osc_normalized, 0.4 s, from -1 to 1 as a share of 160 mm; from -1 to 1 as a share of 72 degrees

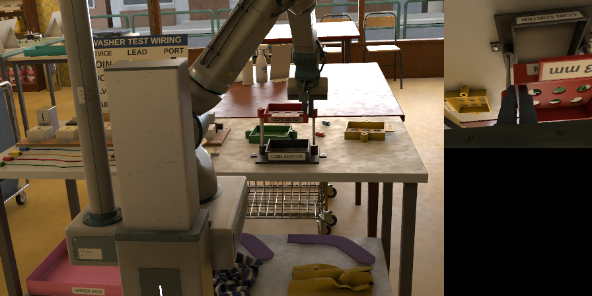R 495 -279 149, 51 0 -86, 3 100 2, 3. Camera -1064 -282 560, 94 16 -31, 15 -99 -6

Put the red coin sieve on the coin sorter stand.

[0.002, 0.002, -0.320, -0.002, 0.005, -0.003, 1.00]
